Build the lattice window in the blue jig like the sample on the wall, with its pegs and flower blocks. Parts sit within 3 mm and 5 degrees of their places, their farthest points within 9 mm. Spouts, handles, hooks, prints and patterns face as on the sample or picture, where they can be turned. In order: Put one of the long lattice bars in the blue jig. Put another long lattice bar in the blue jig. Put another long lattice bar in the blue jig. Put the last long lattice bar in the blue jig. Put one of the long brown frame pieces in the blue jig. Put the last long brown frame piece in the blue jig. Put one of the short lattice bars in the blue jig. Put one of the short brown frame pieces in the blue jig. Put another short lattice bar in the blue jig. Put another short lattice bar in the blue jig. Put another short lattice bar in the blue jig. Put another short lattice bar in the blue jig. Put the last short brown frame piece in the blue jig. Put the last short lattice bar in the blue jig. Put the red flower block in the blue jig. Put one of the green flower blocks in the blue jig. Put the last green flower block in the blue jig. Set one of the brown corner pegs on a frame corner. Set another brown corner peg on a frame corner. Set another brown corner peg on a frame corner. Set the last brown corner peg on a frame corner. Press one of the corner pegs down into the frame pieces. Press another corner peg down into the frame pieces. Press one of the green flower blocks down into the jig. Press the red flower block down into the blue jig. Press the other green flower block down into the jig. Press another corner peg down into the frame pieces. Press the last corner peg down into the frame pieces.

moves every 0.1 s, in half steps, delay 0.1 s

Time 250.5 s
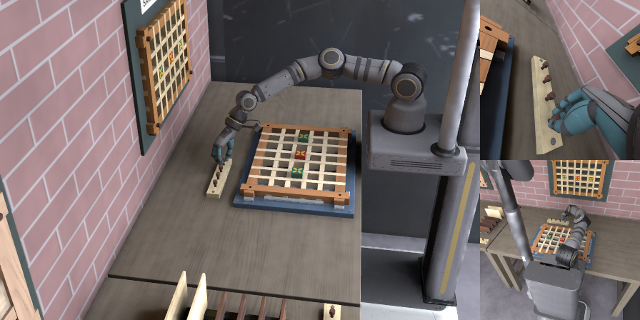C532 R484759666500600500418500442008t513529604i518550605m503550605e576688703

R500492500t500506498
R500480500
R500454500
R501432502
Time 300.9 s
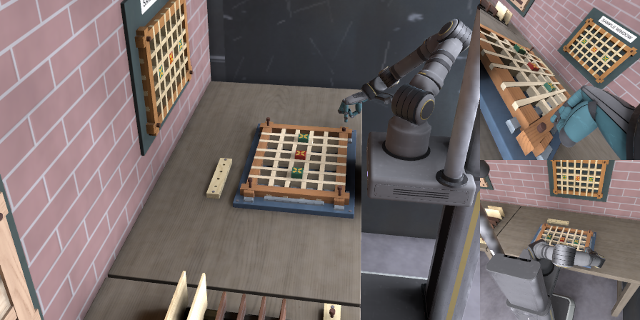C532 R593746713469594486407467484000t518537567i515537603m505537563e668659683

R416450514
R392472520
R375490522i500501500
R364498523500502500500
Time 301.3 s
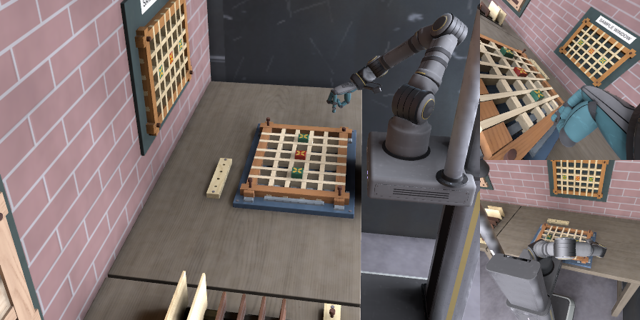C532 R581738715470594485407467484000t518537567i515540604m505537563e662654684

R360502522
R360504524
R360504524i500501500
R360506524
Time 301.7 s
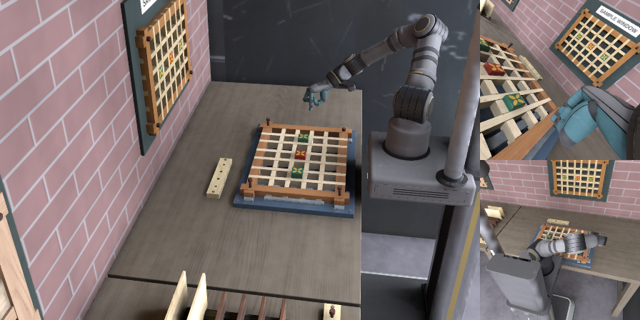C532 R556738719470594485407468485000t518537567i515538604m505537563e648659696

R360506524500500498500i500501500
R362506525i499503501
R370514523
R388522519i499504501
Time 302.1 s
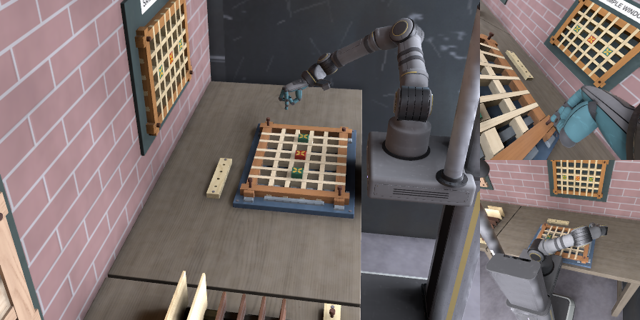C532 R535738722471594485406469484000t518537568i515538604m505537563e631664701

R418538514502502500500i500501500
R446548509i500501500
R472546505
R487536503
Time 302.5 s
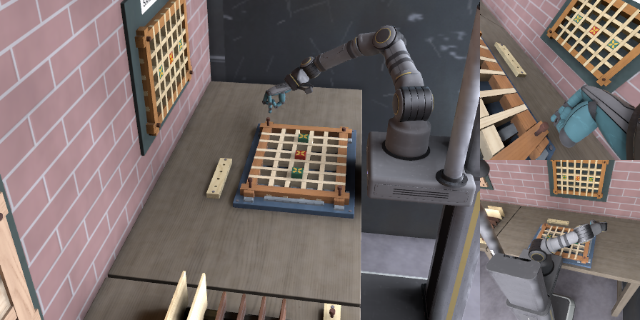C532 R524744724471594485406469485000t518537568i515538604m505537563e621671704

hold
hold
hold
hold
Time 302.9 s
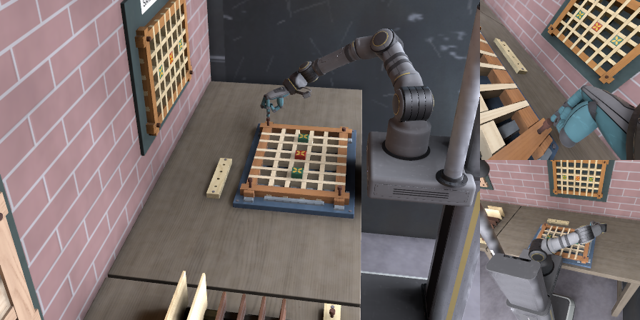C532 R523747724471594486406468485000t518537568i515538604m505537563e621673705

hold
R504506501
R508514502500500502500
R508520502
R506520501
R504522501i499503501
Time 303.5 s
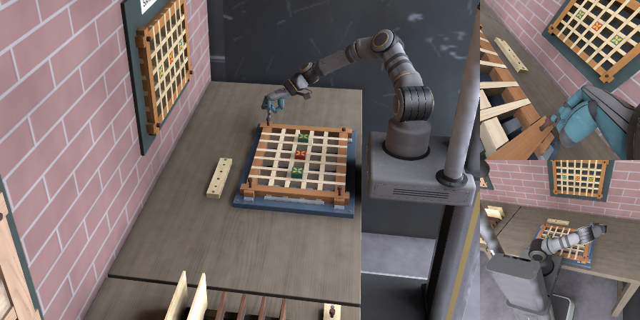C532 R524748725470594485407468485000t518537568i515538604m505537563e622674705

R502526500i500501500
R502528499
R500526498i500501500
R500524498
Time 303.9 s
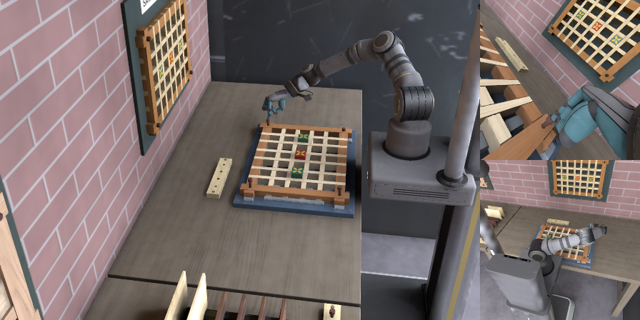C532 R525749725469594485407467485000t518537567i515540604m505537563e622676706

R500526500i500501500
R500526500
R500526500
R500526498
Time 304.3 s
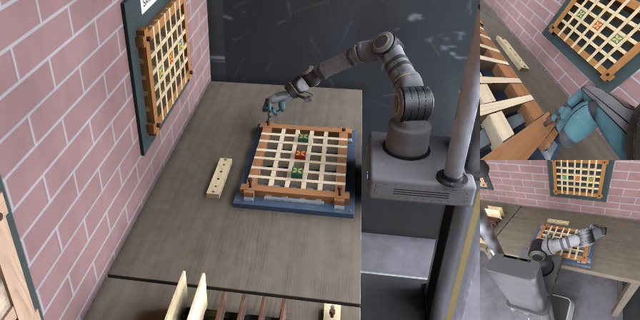C532 R525751725469594485407467485000t518537567i515540604m505537563e622677706

R500526498i499501500
R500526498
R502526499
R502526500i499501500
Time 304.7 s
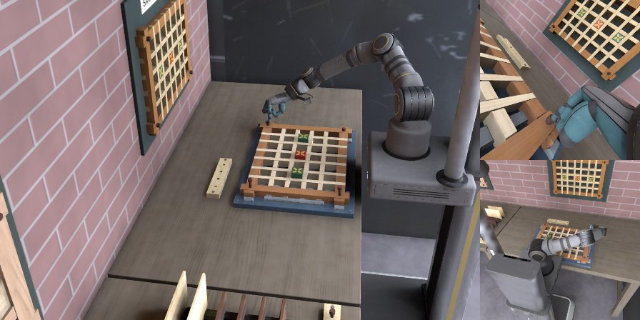C532 R525752725469594485407467485000t518537567i514540604m505537563e622678706

R502526500i499502500
R500526500
R500528498
R500530500
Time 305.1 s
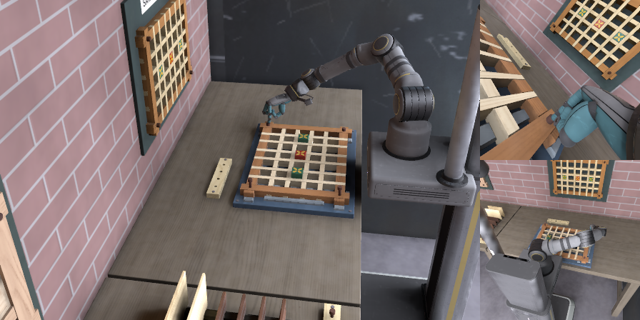C532 R525753725469594485407466485000t518537567i514540605m505537563e622679707

R500532500
hold
Ri499502500
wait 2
R498496501500500498500
R500488498500498498500
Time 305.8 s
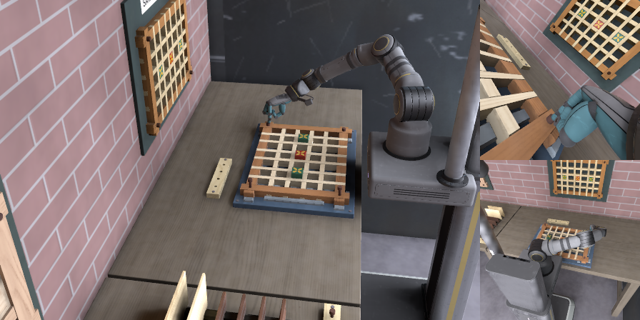C532 R525753725468594485407466485000t518537567i514541605m505537563e622679707

R509480488500496498500
R525476473500490498500
R552480449500482498500i500501500
R576490426500472498500
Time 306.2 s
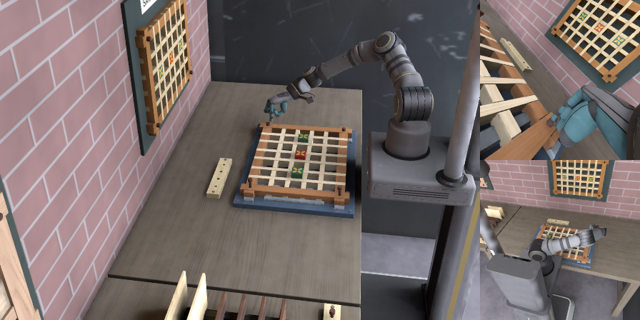C532 R528750721470594484407467481000t518537567i515539604m505537563e625675706

R595496411500466498500i500501500
R602498400498464500500i500501500
R604504400499464498500i500501500
R599508403499464498500i500501500
